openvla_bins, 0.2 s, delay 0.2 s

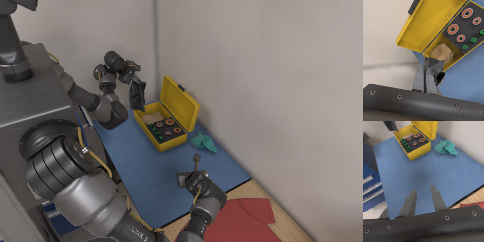R 25 220 1084, -16 3 99, 98 -10 16, 33. L -232 -214 1402, 38 31 87, -37 91 -16, 2. Base. Camera 1072, 3 -76 -65

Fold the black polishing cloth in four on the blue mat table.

128 128 128 128 128 128 77 126 129 127 136 135 145 12 128 128 128
